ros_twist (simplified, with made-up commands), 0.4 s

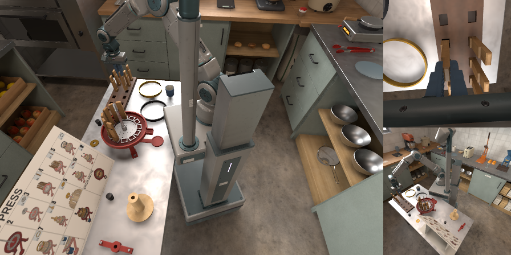R 458 401 161, 0 0 -100, 36 93 0, 8. Base. Camera -516 276 840, 58 -18 -80, -28 -96 1

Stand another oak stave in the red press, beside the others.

twist: {linear: {x: -0.178, y: -0.014, z: 0.106}, angular: {x: 0.00, y: -0.01, z: -0.62}}
gripper: {position: 0.000}
cmd_vel: {linear: {x: 0.000, y: 0.000}, angular: {z: 0.000}}
